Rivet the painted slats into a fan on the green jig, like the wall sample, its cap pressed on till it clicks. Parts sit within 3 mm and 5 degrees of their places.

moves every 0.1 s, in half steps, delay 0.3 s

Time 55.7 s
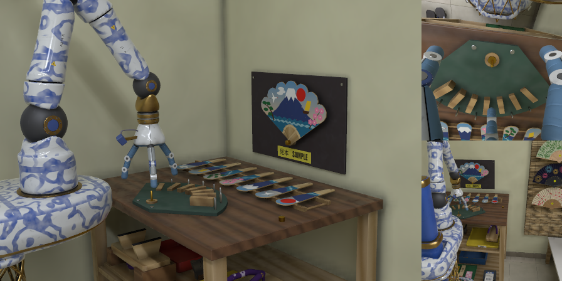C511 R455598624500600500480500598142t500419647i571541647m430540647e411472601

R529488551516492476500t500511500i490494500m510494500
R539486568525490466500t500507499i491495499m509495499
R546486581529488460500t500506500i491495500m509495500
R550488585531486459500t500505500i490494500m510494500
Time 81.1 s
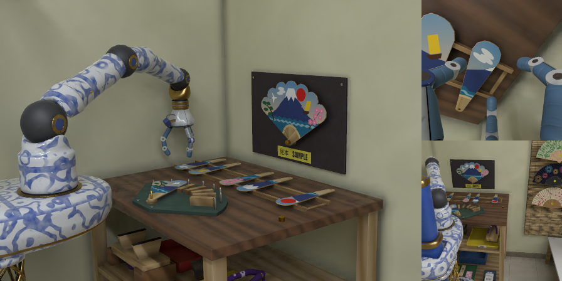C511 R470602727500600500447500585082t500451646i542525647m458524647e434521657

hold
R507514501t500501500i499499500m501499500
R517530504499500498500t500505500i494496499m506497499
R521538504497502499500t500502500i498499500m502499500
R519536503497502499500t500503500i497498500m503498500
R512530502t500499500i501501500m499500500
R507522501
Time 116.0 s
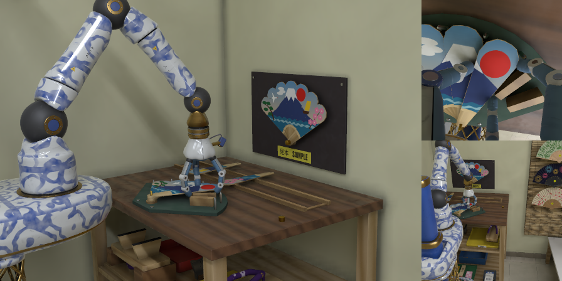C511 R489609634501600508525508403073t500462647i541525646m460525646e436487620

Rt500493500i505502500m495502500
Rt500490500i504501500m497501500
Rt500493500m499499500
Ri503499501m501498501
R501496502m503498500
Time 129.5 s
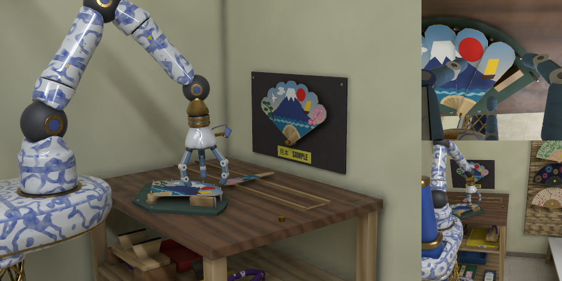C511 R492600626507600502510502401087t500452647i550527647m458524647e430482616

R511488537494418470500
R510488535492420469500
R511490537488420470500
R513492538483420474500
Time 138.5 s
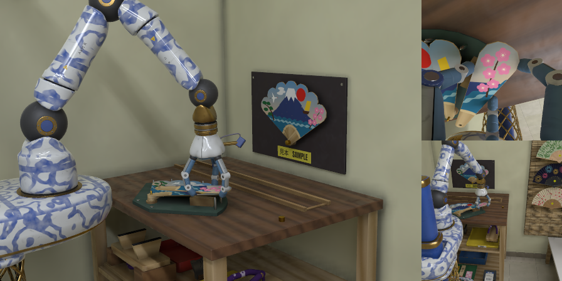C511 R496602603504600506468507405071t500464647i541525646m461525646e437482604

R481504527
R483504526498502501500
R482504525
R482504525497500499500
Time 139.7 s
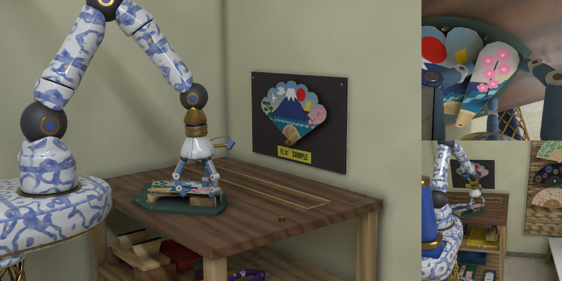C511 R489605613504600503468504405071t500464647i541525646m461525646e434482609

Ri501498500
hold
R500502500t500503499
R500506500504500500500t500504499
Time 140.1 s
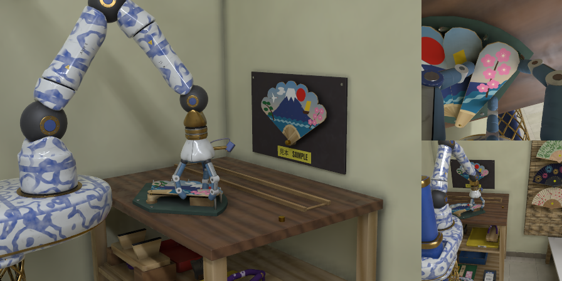C511 R489607613504600503468504405071t500464647i540526646m460525646e435482610

R499510498508500499500t500505499
R501508497
hold
Rt500501500i501499500
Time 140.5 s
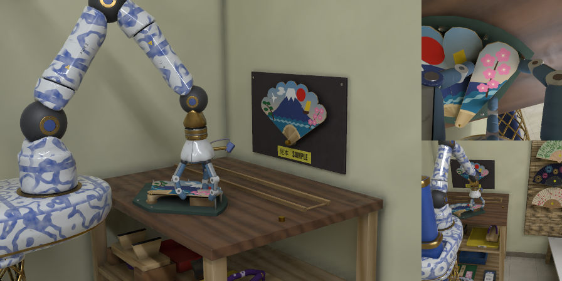C511 R489607613504600504468505405071t500464647i540526646m460525646e436482609

Ri501498500
hold
hold
Rt500501500i500499500m500499500
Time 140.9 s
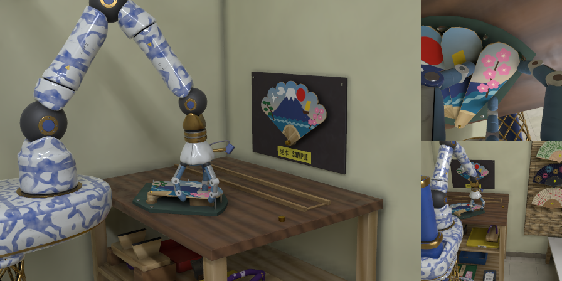C511 R489608613505600507468508406071t500464647i539527646m460525646e436482608

Rt500499500i501500500m499500500
Ri502501500m499501500
Rt500498500m498501500
Rt500497500i503501500m497501500
Rt500492500i507502500m495502500
Rt500487500i508501501m496501500
Rt500487500i509500501m498500500
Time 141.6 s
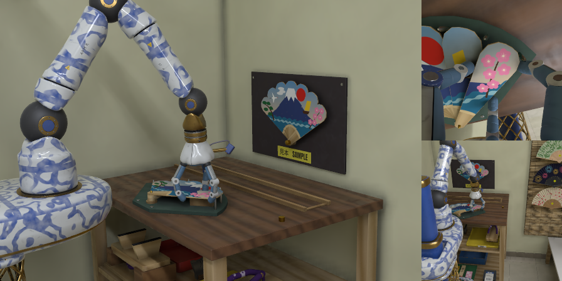C511 R489608613505600507468508406073t500463647i539528646m459526646e436482608

Rt500490499i507498500m501498500
R500496500t500499500i507497500m502498500
R500482500t500503500i505496500m503498500
R501464502t500504500i504495500m502498500
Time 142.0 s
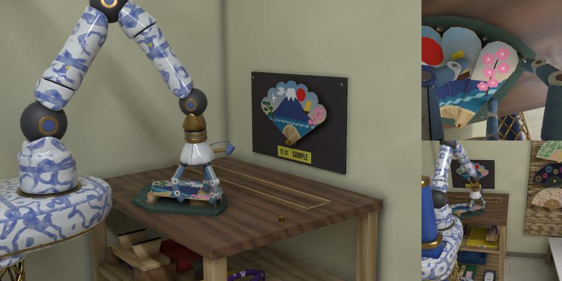C511 R489608613504600507467508406088t500451647i545530647m455527646e437482608

R501452502t500503500
R500448500i497498500
R500452500i494500500
R500460500i493500500
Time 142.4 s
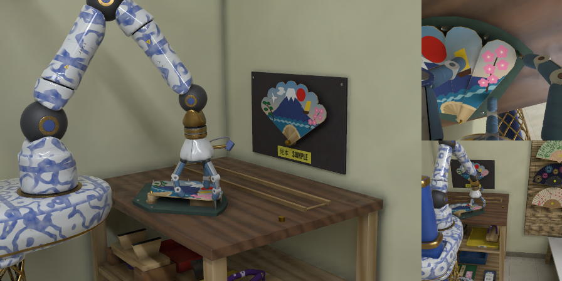C511 R489604613505600507468508406089t500450646i551527647m457525646e434481607

R500478500i494499500
R500492500i495498500
hold
hold
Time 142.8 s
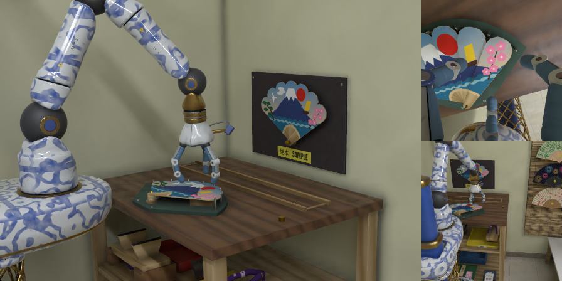C511 R489594613504600507468508406084t500452646i547526647m458524647e427477605

hold
Rt500495501i504502501m496502501
Rt500488503i513508503m487508503
Rt500472501i522513501m479513501
Rt500475500i523513499m477513499
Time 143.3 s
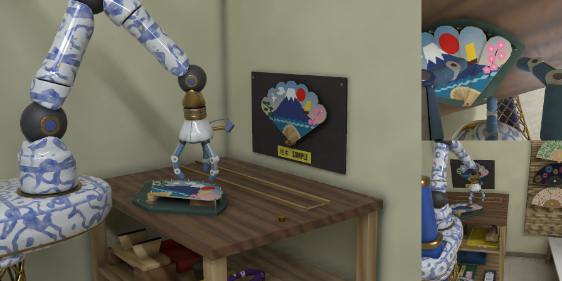C511 R489593613504600507468508406081t500452646i542524647m458524647e427477605

Rt500481497i516509497m484509497
Ri508505498
Rt500496499
hold
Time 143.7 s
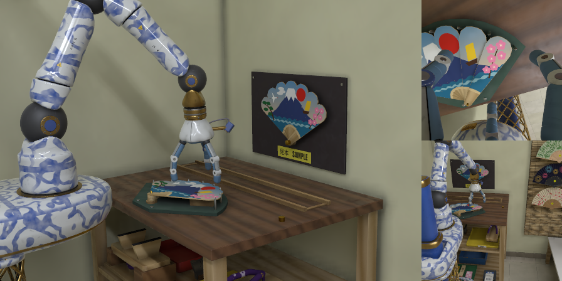C511 R489593613504600507468508406129t500427649i563536649m438536649e427477605

hold
R516498491499468492500t500506500i498498500m503498500
R532496483497438482500t500512500i493496500m508496500
R538496478496426474500t500512500i490494500m511494500
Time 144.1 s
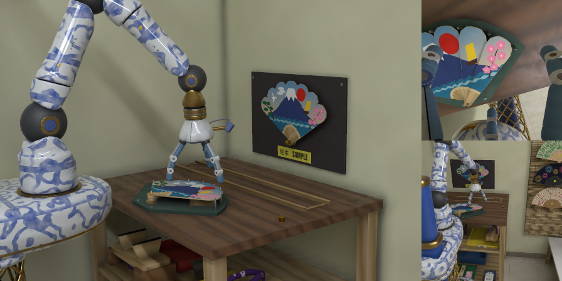C511 R489593613504600507468508406142t500418647i571541647m430540646e427477605

R538496478492424471500t500509500i490495500m510494500
R538496478488424470500t500506500i490495500m510494500
R538498478483424470500t500505500i490495500m510494500
R538500478479424470500t500505500i491494500m510494500
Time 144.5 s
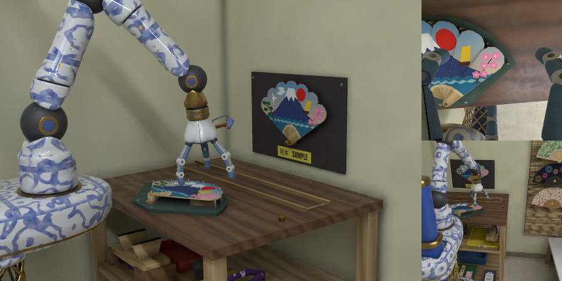C511 R495593610513599508505507400129t500429647i564537647m438536647e427476602

R538502478477426470500t500506500i491494500m510494500
R539506480472426475500t500507500i491494500m510494500
R541508479468426479500t500508500i490494500m511494499
R541508479465426484500t500508499i490494497m510494494
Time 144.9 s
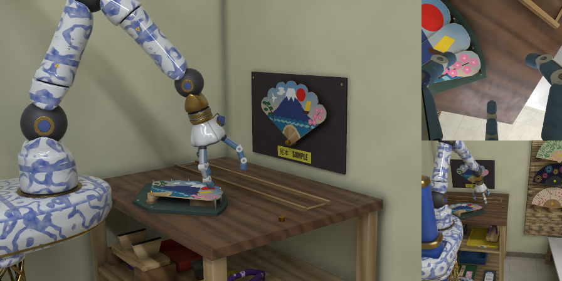C511 R504592605531595508558488419105t500436647i552530647m450529647e427476596

R540510477465426488500t500509500i490494493m510494490
R542512476463426494500t500509500i490494489m511494488
R541514479463428500500t500510497i489494489m510494492
R539516480465428505500t500511492i490495493m509495496
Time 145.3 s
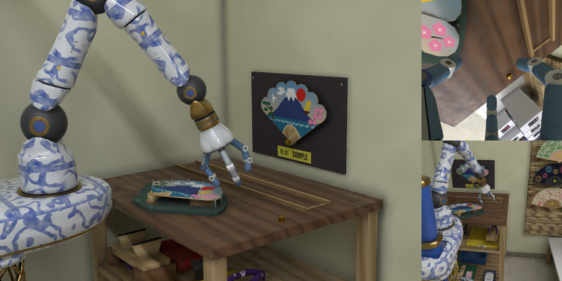C511 R513594600541591507587463467079t500446647i540523646m463521645e432478591

R539518480467426509500t500512488i491495496m507496498
R539520480469426515500t500512489
R540520482471426518500t500510494
R537522480477426522500t500507498i498499500
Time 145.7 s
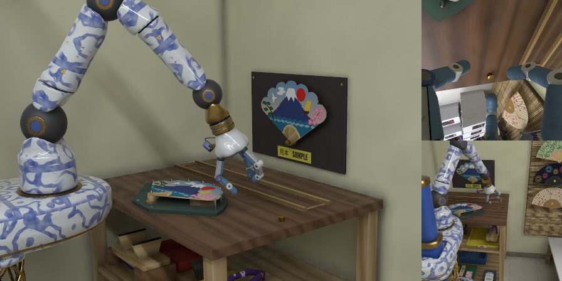C511 R522597595539592505588462529050t500459643i526515634m476514633e441483586

R537522480479426524500t500505499m501500500
R537522480484424524500t500505499
R536524483488424524500t500497500i494497497m506497497
R536524481492426523500t500502500i499500500m500500501
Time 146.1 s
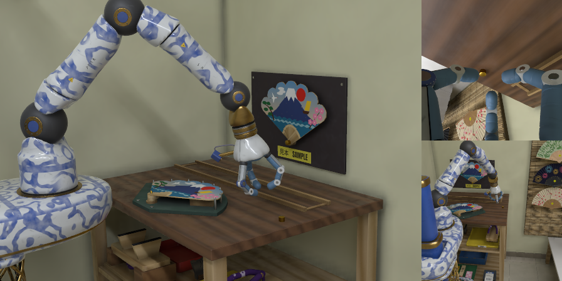C511 R530601591523597502560484578034t500473633i521512632m480512632e452492579

R532522483496434517500i501500501m499500501
R518512491499460509500t500503500
hold
hold
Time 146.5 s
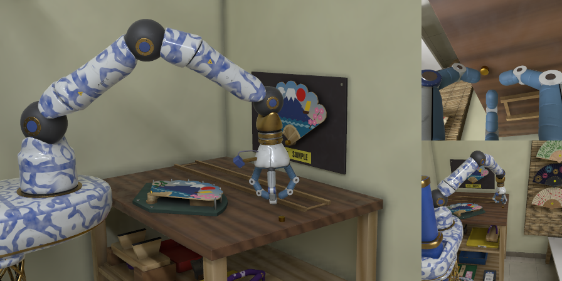C511 R537606587504600500509499600028t500474633i517510631m483510631e464508573

hold
R504520500499500498500
R509540501
R509540501499500498500
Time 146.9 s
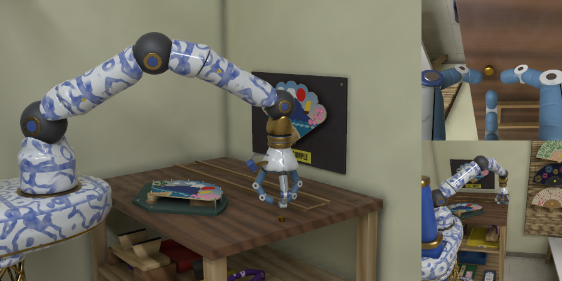C511 R540608585499600500491500600029t500477633i520511633m481511633e467513572

R504530498
R500522500
R500520500
R500512500
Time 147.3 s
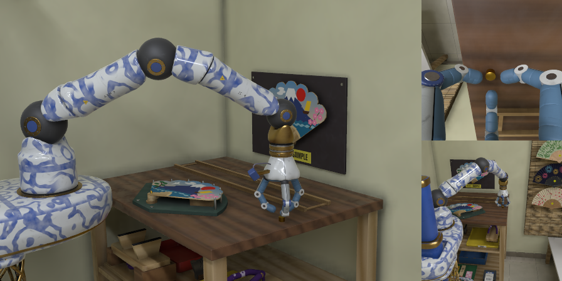C511 R541614585500600500491500600029t500477633i520511633m481511633e469516572

hold
hold
Rt500503500i497499500m502499500
R500500500t500505500i495498500m504498500
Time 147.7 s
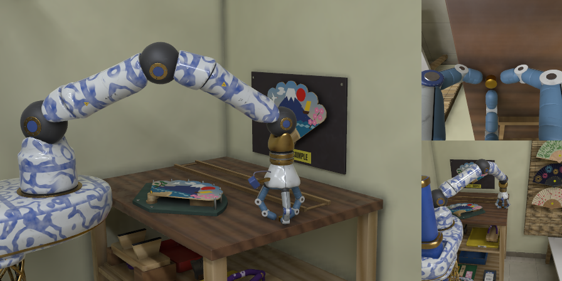C511 R541618585501600500491500600029t500477633i520511633m481511633e470519572

Rt500505500i495497500m504498500
Rt500504500i495497500m504497500
Rt500503500i495497500m504497500
Rt500504500i495497500m504497500
Rt500504500i497499500m505498500
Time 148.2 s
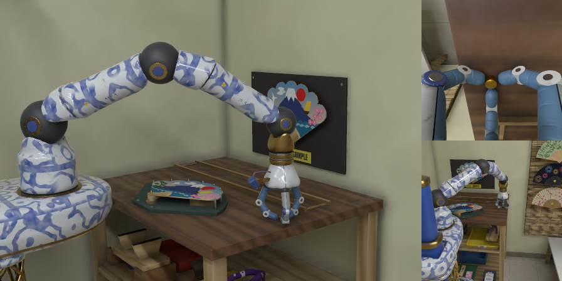C511 R541618585501600500491500600021t500481633i516509633m484510633e470518572

Rt500499500i500500499m505498500
Rt500502498i495497496m504498497
Rt500505496i491494493m506496494
Rt500506496m506496494
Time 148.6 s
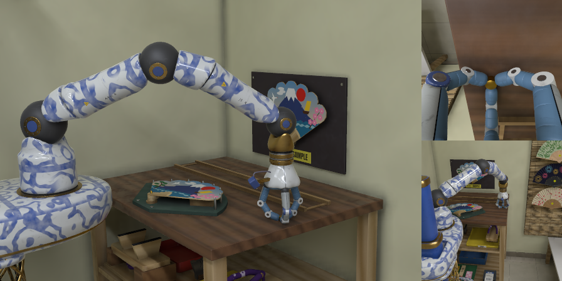C511 R541618585501600500491500600013t500485633i512507634m488507633e470518572

Ri492495495
R500498500
R500490500
R500480500
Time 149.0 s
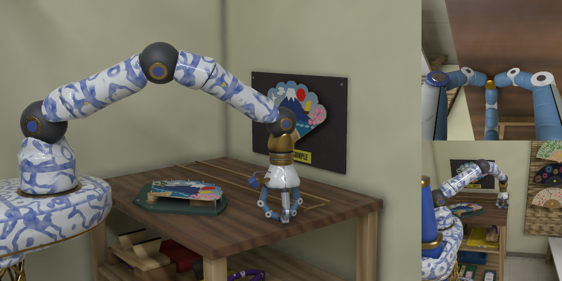C511 R541619585501600500491500600011t500485632i511506632m489506632e470518572

R500476500
R498476501
R493470503
R487462505
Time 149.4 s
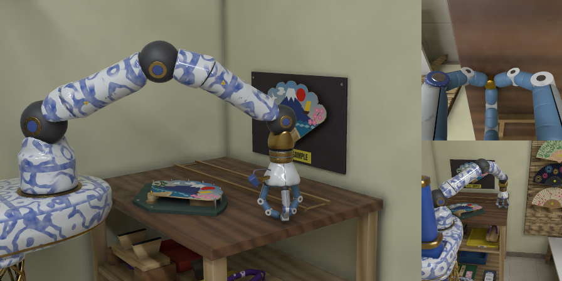C511 R541616585501600500491500600011t500485632i511506632m489506632e470517572

R485458506
R488462507501502502500
R491476506
R496492502
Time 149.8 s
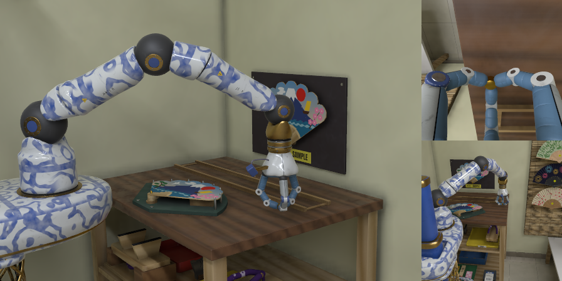C511 R540610586501600500491500600011t500485632i511506632m489506632e467513573

hold
hold
R478494509500498500500
R454490521e475464497
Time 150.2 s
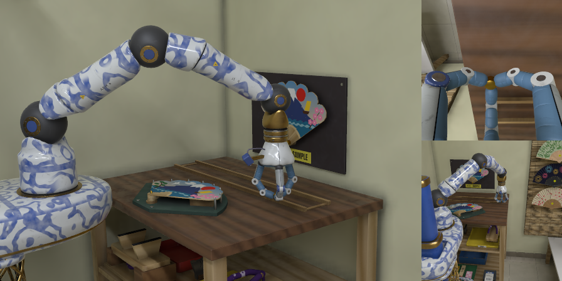C511 R538605587500600500492500600011t500485632i511506632m489506632e465509573

R434484534500498500500e461450501
R420480541500496500500
R410480543i493495495
R406484545501496502500t500507496i492494494m507495495
